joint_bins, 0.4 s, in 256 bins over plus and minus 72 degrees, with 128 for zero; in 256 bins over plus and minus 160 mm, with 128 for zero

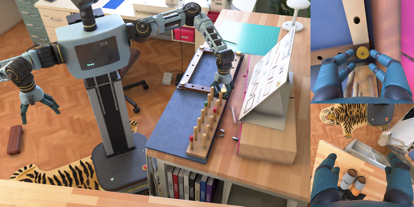R joints 115 69 -86 110 109 -112 -45, 401 -300 1218, 0 0 -100, 0 100 0, 112, tips 19 -66 131, 19 66 131, -19 66 131, -19 -66 131. L joints 51 99 -69 97 -86 72 35, 356 547 968, 0 0 -100, 80 59 0, 32, tips 18 24 131, 19 -24 131, -19 -24 131, -19 24 131. Torso joints 767. Base. Camera 1396 -96 2049, -70 19 -69, 34 94 -9

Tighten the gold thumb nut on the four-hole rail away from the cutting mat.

128 128 128 128 128 128 128 255 128 128 128 128 128 128 128 128 128 128 128 128 125 125 132 120 130 130 209 73 128 128 128 128 128 128 128 128 128 128 128 128 128 128 128 128
